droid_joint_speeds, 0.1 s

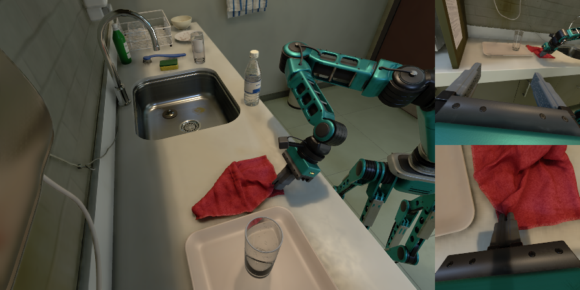R joints 66 106 -78 133 -126 78 95, 308 -503 24, 26 -46 -85, -86 -50 0, 3. L joints 24 46 -11 120 109 -53 138, 431 115 179, 30 -95 -11, -95 -30 -5, 94. Torso joints 225. Camera 748 -523 592, -68 -25 -69, -30 95 -5

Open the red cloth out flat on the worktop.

[0.14, 0.16, 0.31, -0.01, 0.36, 0.18, -0.33, 0.95, 0.00, 0.00, 0.00, 0.00, 0.00, 0.00, 0.00, 0.00, 0.000]
